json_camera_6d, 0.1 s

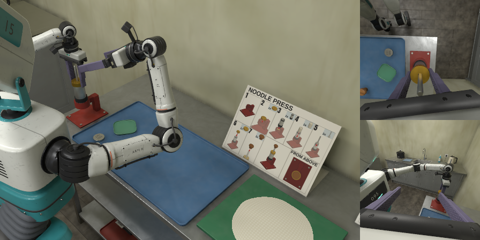R -296 -205 1266, -83 9 54, 45 -46 76, 128. L -479 -178 1690, 0 80 60, -83 -33 44, 59. Base. Camera 1880, 0 -80 -60
{"right": {"position": [-0.296, -0.205, 1.266], "rotation": [-0.321, -0.882, -0.346, 0.449, -0.463, 0.764], "gripper": 0.128}, "left": {"position": [-0.479, -0.178, 1.690], "rotation": [-0.553, 0.504, -0.663, -0.833, -0.333, 0.441], "gripper": 0.059}, "base": [0.000, 0.000, 0.000]}

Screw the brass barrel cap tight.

{"right": {"position": [-0.296, -0.205, 1.266], "rotation": [-0.321, -0.882, -0.346, 0.449, -0.463, 0.764], "gripper": 0.128}, "left": {"position": [-0.479, -0.178, 1.690], "rotation": [-0.546, 0.507, -0.667, -0.838, -0.329, 0.436], "gripper": 0.078}, "base": [0.000, 0.000, 0.000]}
